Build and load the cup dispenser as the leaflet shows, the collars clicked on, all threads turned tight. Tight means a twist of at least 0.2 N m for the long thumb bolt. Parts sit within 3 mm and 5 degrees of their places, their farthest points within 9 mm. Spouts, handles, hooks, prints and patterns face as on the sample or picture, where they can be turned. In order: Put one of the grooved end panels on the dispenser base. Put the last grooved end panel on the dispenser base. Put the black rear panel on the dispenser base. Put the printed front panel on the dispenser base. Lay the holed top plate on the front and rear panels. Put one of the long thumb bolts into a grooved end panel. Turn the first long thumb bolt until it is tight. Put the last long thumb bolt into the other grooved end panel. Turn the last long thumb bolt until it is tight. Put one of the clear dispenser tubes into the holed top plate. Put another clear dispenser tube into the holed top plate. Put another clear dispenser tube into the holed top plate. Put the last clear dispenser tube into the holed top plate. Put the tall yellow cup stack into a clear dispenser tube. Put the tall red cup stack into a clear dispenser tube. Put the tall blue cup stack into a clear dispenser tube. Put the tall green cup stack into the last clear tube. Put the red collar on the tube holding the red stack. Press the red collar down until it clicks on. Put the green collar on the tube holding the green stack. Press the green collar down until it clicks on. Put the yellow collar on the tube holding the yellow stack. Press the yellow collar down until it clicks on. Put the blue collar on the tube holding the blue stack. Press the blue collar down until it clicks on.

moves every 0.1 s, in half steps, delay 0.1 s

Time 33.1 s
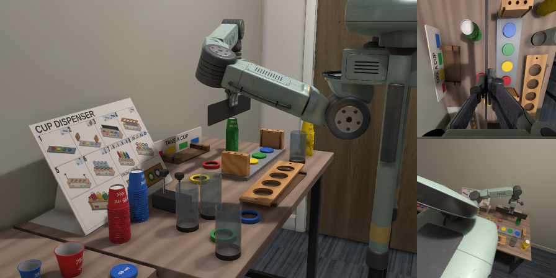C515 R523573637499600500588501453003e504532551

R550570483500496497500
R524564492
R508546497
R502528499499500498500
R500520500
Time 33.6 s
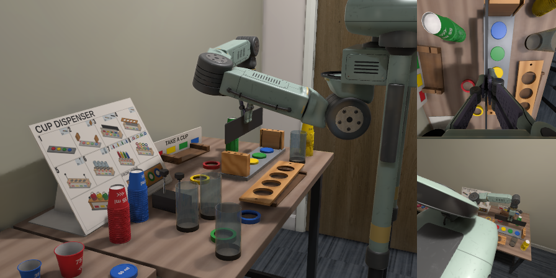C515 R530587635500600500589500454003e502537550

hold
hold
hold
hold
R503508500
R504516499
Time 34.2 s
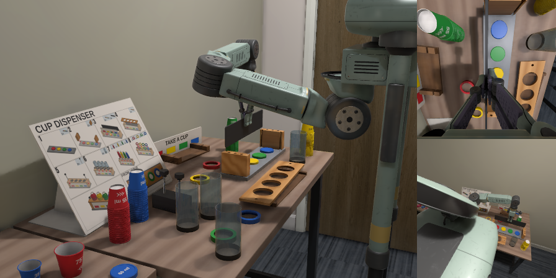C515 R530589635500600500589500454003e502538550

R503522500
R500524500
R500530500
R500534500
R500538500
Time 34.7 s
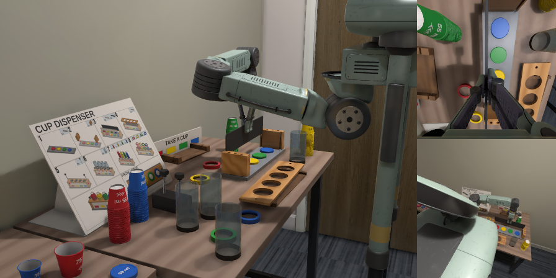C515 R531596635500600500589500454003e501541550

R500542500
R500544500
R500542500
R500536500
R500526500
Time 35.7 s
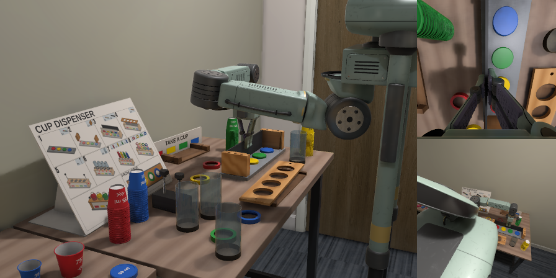C515 R531609635500600500589500454009e500547550

hold
hold
hold
R500486500
R500468500
R500442500
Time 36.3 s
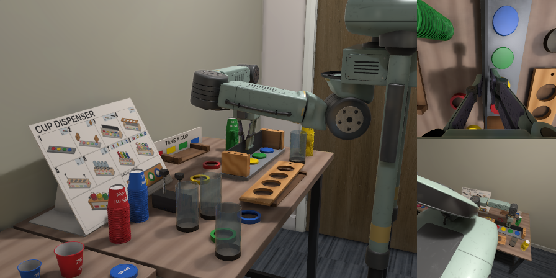C515 R531607635500600500589500454014e500546550

R494422502500500500512
R475408511498502501500
R449410522
R424434536496504501500
R401460545495506504500
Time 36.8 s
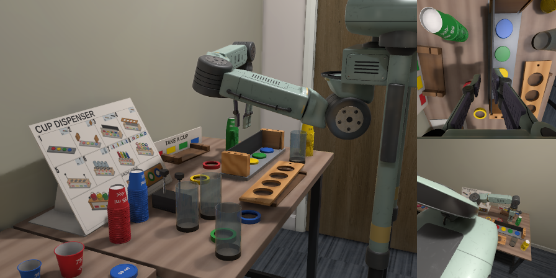C515 R523586638499600499588500453026e503536553

R391476550495506504500
R389482552495506504500
R389482552495506504500
R389482552496506505500
R394484548496506505500
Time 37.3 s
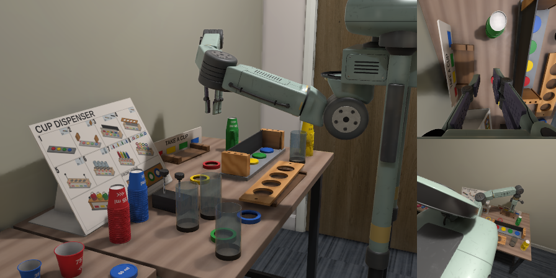C515 R495579651498600494586499448026e508535569

R398484547495506506500
R418488540
R436490532499504506500
R451494521499504506500
R465496516
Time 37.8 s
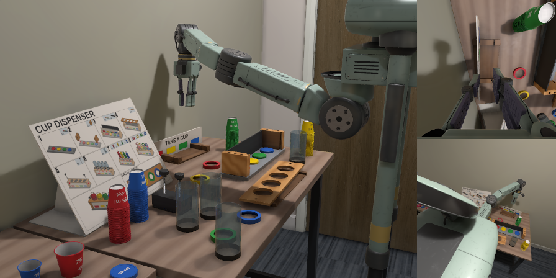C515 R473575661496600492583499445026e522537593

R482498509
R492500503
hold
hold
hold
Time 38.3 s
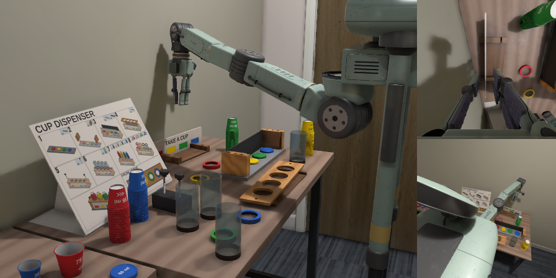C515 R470575662495599492583500444026e528537600

hold
R498514501500500500494
R498528501
R498550501
R498566501
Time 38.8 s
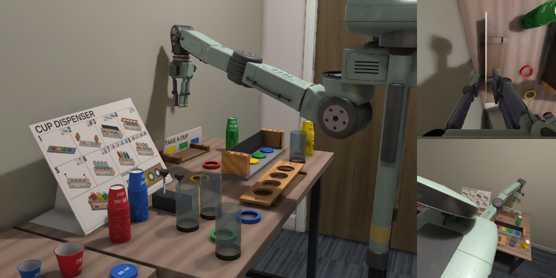C515 R470579663494599491583500444020e523539595

R498578501
R498578501
R498578501
R498576501
R501566502
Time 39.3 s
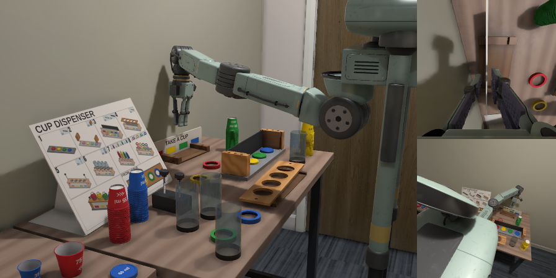C515 R469599663494599491583500444020e516549589

R500554500
R500536500
R500524500500500500480
hold
R500504500
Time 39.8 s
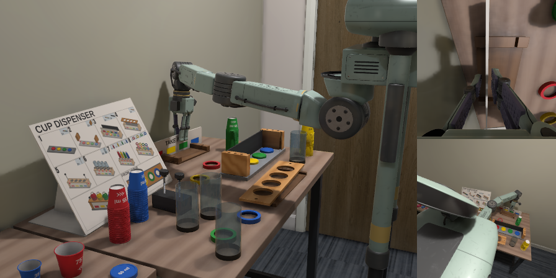C515 R469610663494599491583500444018e514553588

hold
hold
hold
hold
hold
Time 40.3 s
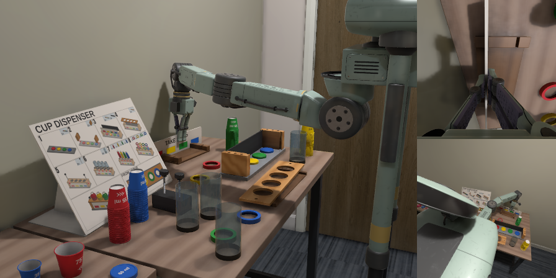C515 R469610663494599491583500444003e514553588

hold
hold
R500484500
R500466500
R500442500
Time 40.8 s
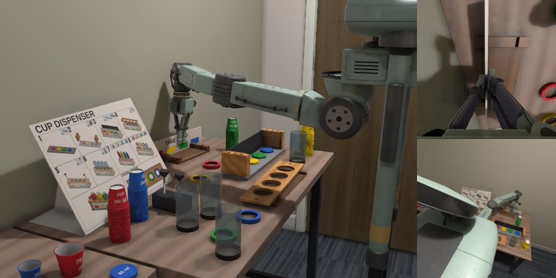C515 R469608663494599491583500444003e515552588

R503422498
R516400491
R527384483
R533374478
R541384475
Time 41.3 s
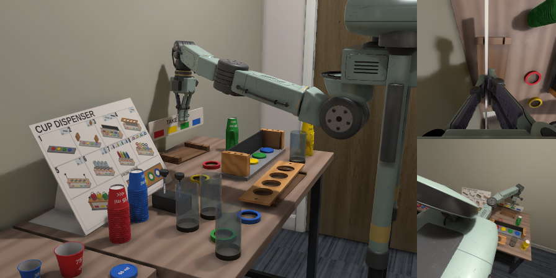C515 R473584661494599492583501444003e516538585

R565422470500498500500
R589468462500496500500
R607500456499494498500
R616514455498494497500e472502434
R622520453498494497500
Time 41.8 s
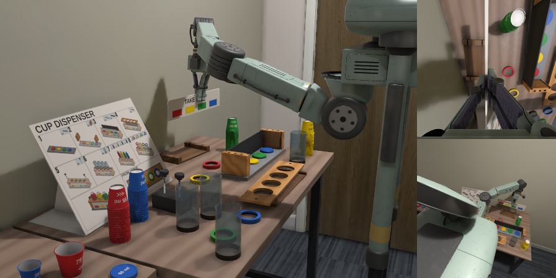C515 R495571652493599492585502447003e509531568

R623520452498494497500
R622518453499494496500
R623520455500494497500
R626522452499494498500
R625520453498494497500
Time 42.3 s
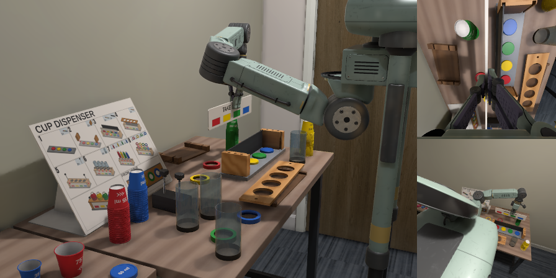C515 R527576639493599492587502451003e507529558

R611526458
R588536468500496497500
R557542480
R526540491499498498500
R508532497
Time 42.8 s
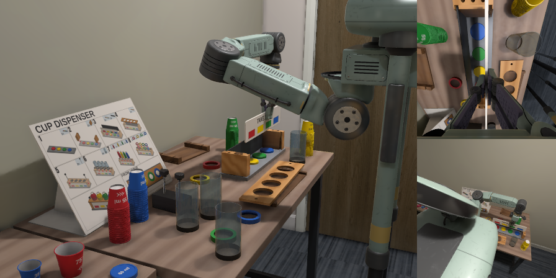C515 R549584630494599491589501454003e506530559

R503524500
R501512502
R500504500
hold
hold
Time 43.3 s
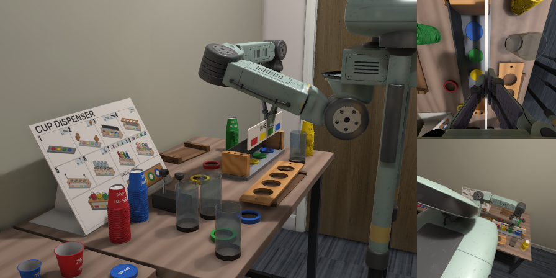C515 R550588630495599491589500454003e506532559

R500508500
R498516501
R500520503
R501524502
R502528499
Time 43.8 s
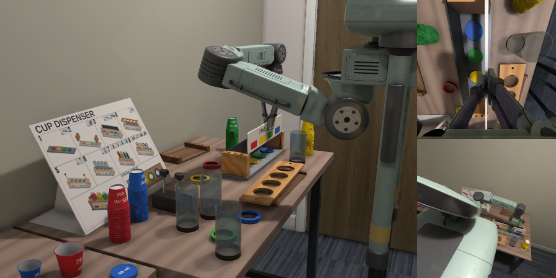C515 R550593631495599491589500454003e505533560

R500534500
R500538500
R500542500
R500544500
R500542500
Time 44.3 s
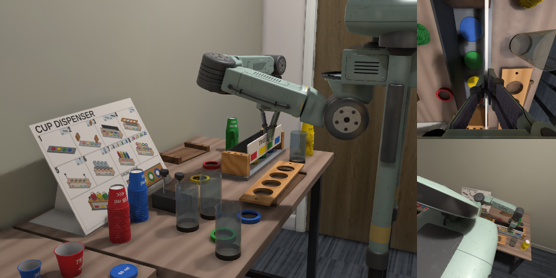C515 R550603631495599490589500454003e504538560

R500534500
R500524500
R500512500
hold
hold
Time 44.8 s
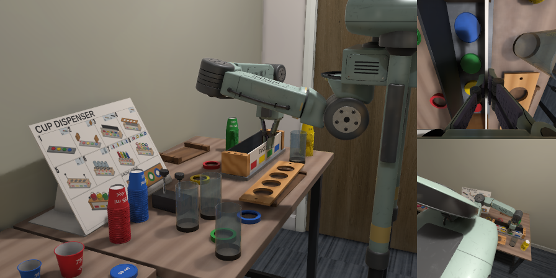C515 R550608631495599491589501454003e504540561

R500504500499500498500
hold
R500504500500500500510
R500504500500500500508
hold
hold
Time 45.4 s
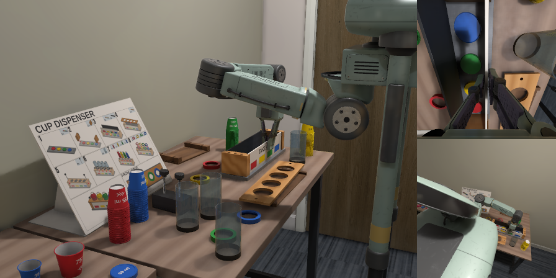C515 R550609631495599491589500454014e504541561

hold
hold
hold
R499486498
R499470498
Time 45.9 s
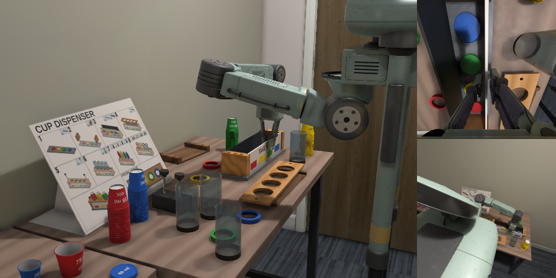C515 R550609631495599490589500454014e504540561

R500442500
R501420502
R500418500
R500428500
R500450500
